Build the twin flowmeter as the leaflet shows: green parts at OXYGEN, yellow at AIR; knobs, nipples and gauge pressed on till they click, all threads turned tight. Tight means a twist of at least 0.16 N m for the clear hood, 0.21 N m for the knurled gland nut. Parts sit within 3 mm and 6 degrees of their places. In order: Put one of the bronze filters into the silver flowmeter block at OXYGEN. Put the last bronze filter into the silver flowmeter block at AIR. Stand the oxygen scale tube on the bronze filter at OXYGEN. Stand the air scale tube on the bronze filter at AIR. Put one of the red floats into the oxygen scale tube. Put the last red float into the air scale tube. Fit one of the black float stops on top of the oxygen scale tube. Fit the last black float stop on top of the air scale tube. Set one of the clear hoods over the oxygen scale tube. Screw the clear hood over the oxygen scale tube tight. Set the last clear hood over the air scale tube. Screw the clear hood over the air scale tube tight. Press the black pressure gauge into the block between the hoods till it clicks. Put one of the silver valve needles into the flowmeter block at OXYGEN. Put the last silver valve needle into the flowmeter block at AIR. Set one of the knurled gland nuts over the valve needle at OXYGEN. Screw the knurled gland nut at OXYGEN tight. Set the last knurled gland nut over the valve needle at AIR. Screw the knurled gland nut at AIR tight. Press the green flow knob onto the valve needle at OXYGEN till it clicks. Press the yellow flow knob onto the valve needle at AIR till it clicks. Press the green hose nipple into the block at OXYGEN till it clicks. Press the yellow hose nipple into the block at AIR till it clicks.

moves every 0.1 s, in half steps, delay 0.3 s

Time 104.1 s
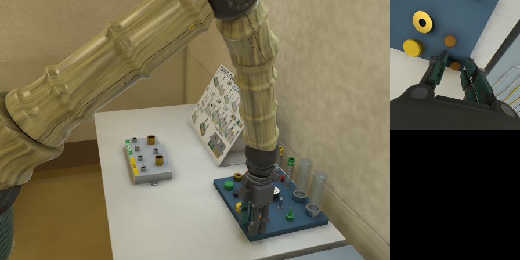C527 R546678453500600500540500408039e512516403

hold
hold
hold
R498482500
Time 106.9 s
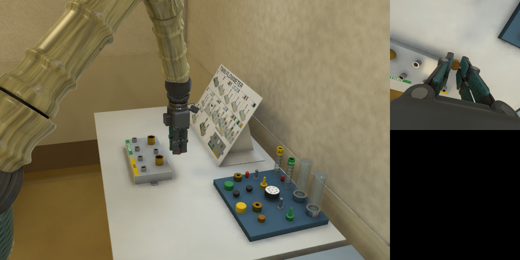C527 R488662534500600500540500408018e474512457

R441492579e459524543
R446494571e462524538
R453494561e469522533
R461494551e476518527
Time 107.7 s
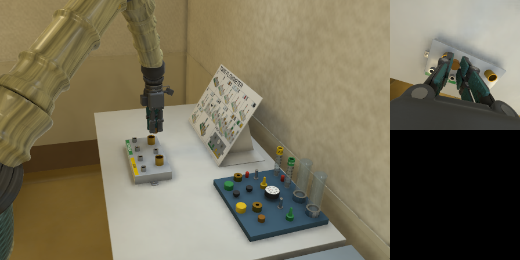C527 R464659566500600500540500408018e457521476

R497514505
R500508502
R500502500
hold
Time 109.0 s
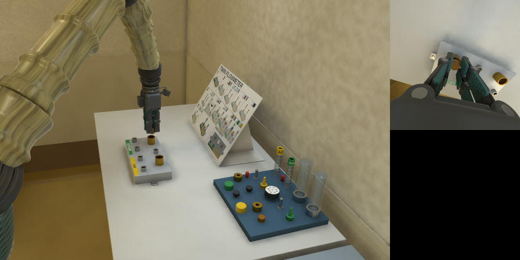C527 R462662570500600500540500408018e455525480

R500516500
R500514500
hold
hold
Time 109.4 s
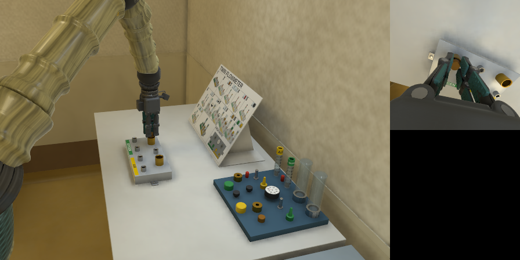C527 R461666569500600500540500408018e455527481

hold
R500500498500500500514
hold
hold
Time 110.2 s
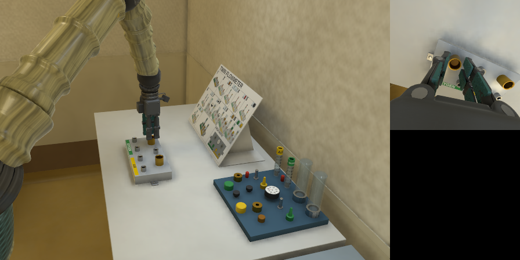C527 R461668569500600500540500408032e455528481

R501476498
R513478484500502500500
R528488470
R547496449500504500500
R563500431500508500500e544472460
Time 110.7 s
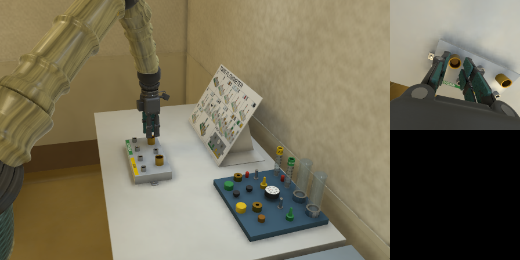C527 R461665569500600500540500408032e455526480

R571500420500508500500e548472455
R575498419500508500500e548474453
R571500420498508500500
R573500420498508500500
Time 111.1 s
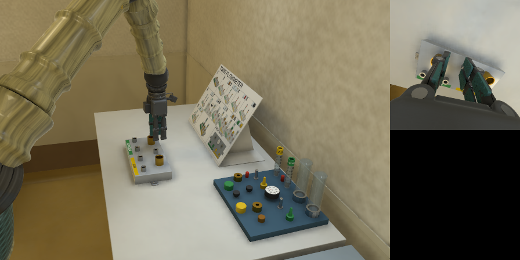C527 R470664558500600500536500407032e460521474

R573500420500506500500
R573500420500508498500
R573500420498508499500e543484450
R571500420498508500500
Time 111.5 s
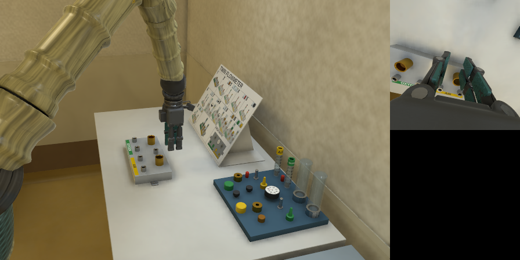C527 R486664540500600500531500405032e470515463

R573502420498508500500
R573500420500508500500
R571498420500508500500
R571500420500508498500e542494444
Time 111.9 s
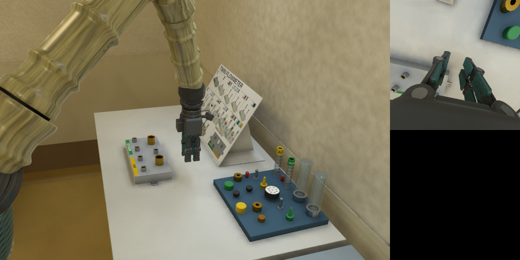C527 R502664522500600500525500403032e480512451

R571502420498506499500
R573500420498506500500
R573498420500508500500
R571500420500508498500
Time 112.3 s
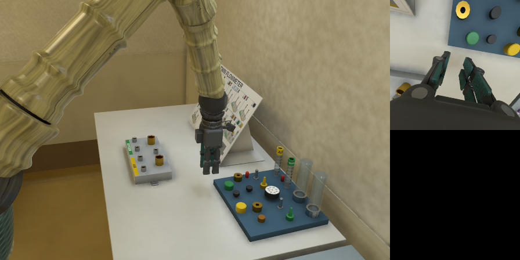C527 R518664504500600501519501402032e490510439

R571500422500508498500
R568500425498508500500e534504440
R563500431498506500500e533506442
R555500439500506498500e525506452
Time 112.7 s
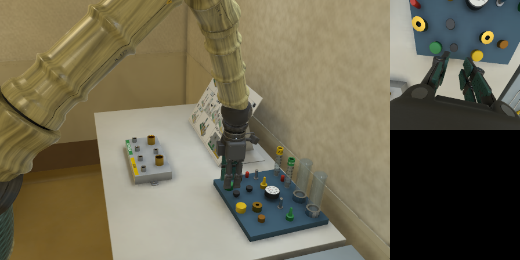C527 R534665486500600500514500401032e498509425

R546500451500506498500e517504463
R534500463
R524506473
R516512482500502500500
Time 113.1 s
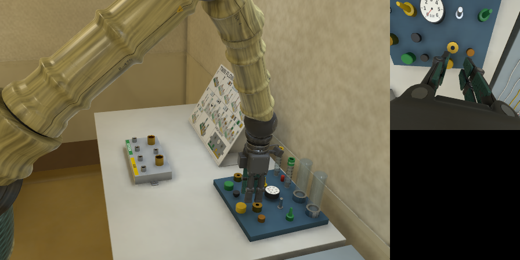C527 R548665470500600500508500400032e505510412

R508516490
R503516497
hold
R498502500
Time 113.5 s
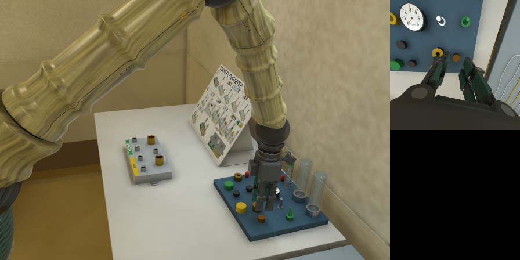C527 R554666463500600500506500400032e508512408

hold
hold
hold
R498512500
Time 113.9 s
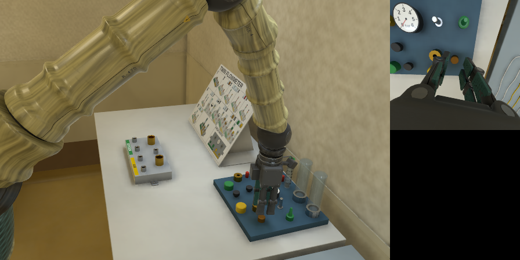C527 R554669463500600500506500400032e509514408

R498526500
R499534502
R500532502
R498526500
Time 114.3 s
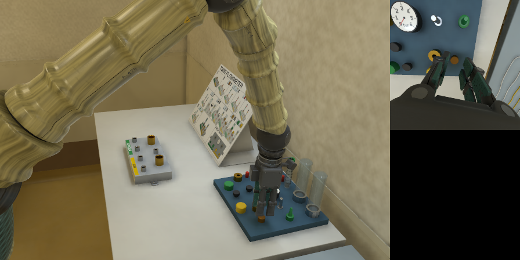C527 R554671463500600500506500400032e509514409

R498516500
hold
hold
R498500499500500498483
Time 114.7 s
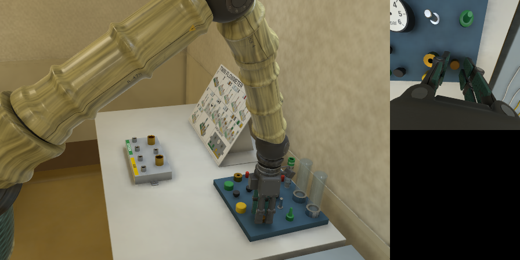C527 R554677463500600500506500400032e511519412

hold
hold
R500498500
hold
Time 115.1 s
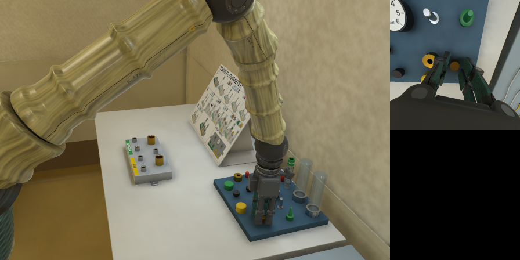C527 R554678463500600500506500400022e511519413

R500498500500500500496
hold
hold
R498482500
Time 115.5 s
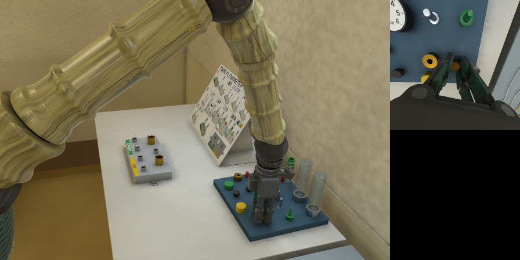C527 R554678463501600500506500400018e511519413

R499466502
R493462506e490478484
R483466513
R464476528
R445486545
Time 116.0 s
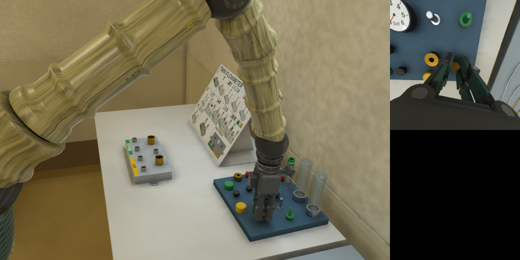C527 R554674463501600500506500400018e510516412

R430488557
R421488563
R417488564e459484551
R418488566500500502500
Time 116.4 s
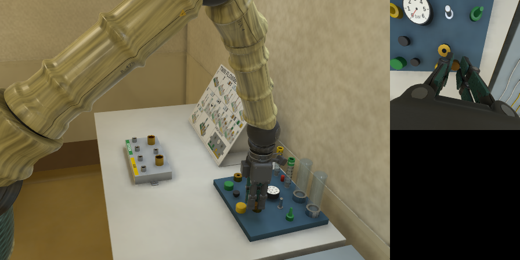C527 R547669469501600500506500400018e505512415

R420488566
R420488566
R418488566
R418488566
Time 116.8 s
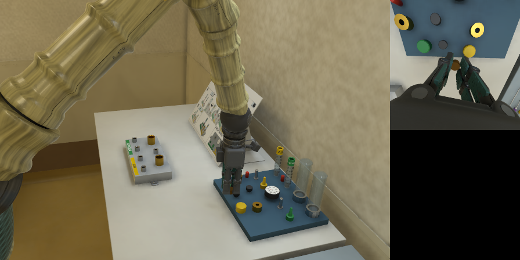C527 R530666483501600500506500400018e495508428

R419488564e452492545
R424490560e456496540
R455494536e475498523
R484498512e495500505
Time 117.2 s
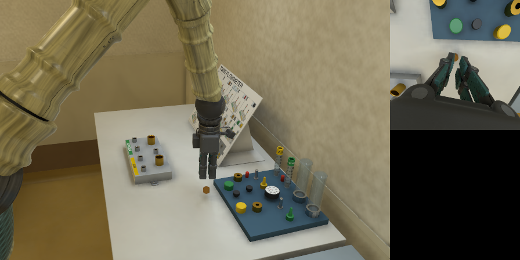C527 R512664498500600500506500400014e483505440

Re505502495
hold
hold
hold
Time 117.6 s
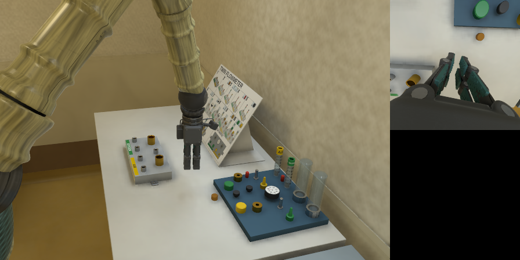C527 R501662507500600500506500400014e477504446

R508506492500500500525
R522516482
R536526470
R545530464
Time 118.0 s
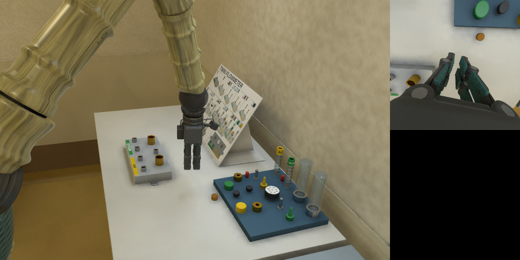C527 R502663507500600500506500400014e477504446

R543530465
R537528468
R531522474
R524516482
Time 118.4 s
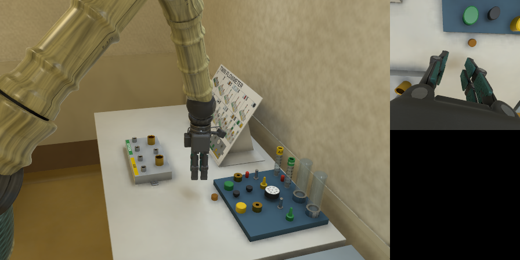C527 R509668501500600500506500400039e483507444

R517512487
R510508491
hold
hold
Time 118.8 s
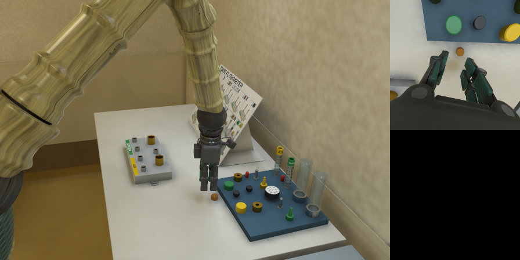C527 R516673495500600500506500400039e489511442

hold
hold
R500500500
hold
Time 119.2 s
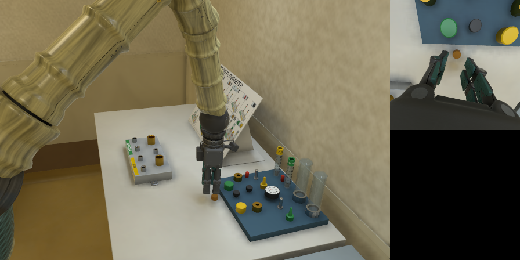C527 R517674494500600500506500400039e490512441

hold
R500512500
R502526500
R502534500
R500532500e513524511
R498524500
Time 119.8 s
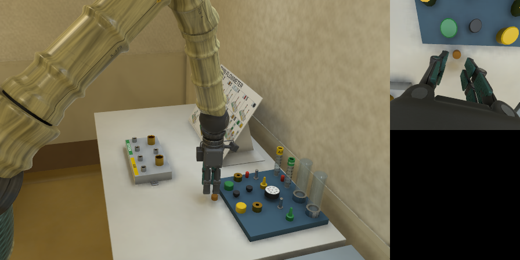C527 R517675494500600500506500400039e490512442

R498514500
hold
R500502498
R500500498500500500476
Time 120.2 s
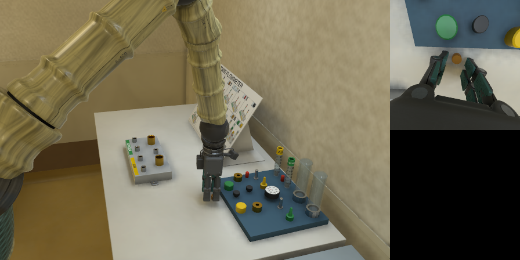C527 R518682494500600500506500400039e492517445

hold
hold
hold
hold
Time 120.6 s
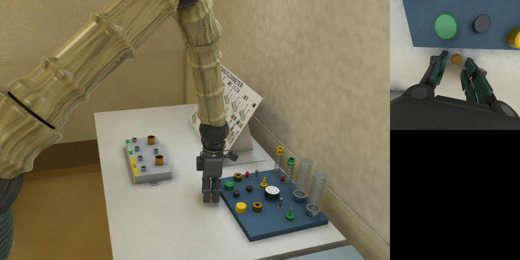C527 R518683494500600500506500400039e493518445

hold
R500500500500500500493
R498500500500500500504
hold
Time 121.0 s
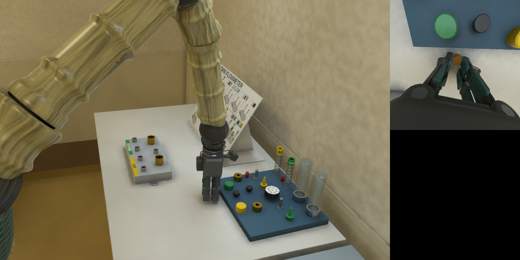C527 R518683494500600500506500400020e492518445

hold
R500500500
hold
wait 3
R500500500
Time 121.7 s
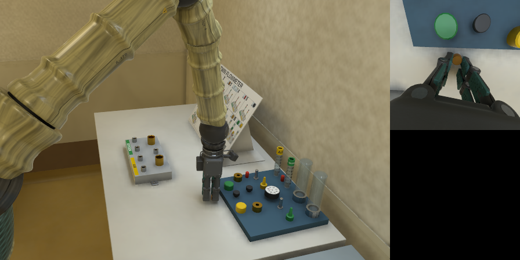C527 R518683494500600500506500400020e492518445

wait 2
R500488500
R498474500
R487470507
R474474519
R453476536
R434474550
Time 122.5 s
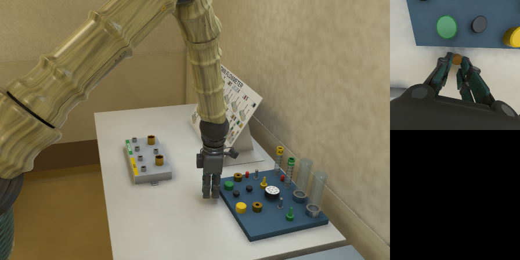C527 R517679494500600500506500400020e492516444

R423468556
R420466557e445478528
R420468559e447480526
R422470559e445484526
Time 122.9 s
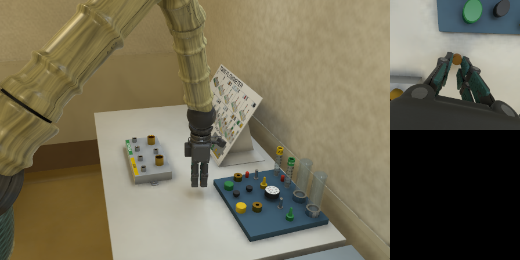C527 R506674503500600500506500400020e484512448

R421468557e444484524
R423468556e446486522
R432472550e453490518
R443478543e461492516
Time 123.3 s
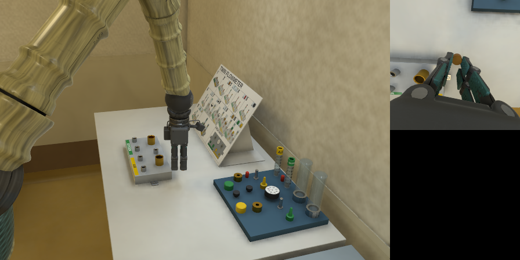C527 R489667516500600500506500400020e470507455

R453482534e468492512
R462486528e476496510
R470494522e484502510
R479504516e488506511
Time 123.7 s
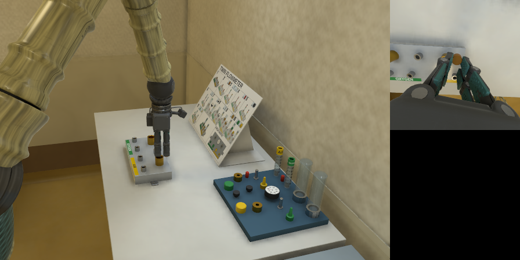C527 R475661527500600500506500400020e459504460

R489514507e495510512
R497514503e500510508
R498508500e501504504
Re500500502
